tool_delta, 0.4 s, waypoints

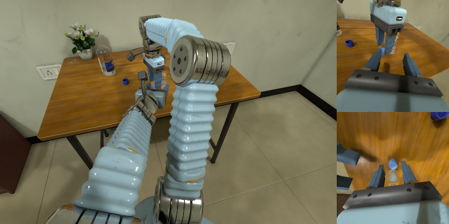R -58 419 606, 0 100 0, -53 0 85, 46. L -41 387 518, 18 26 95, 98 0 -18, 60. Camera 1161, 0 71 71, 100 0 0

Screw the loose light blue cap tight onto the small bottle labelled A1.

R500500526500500500500 L500500500
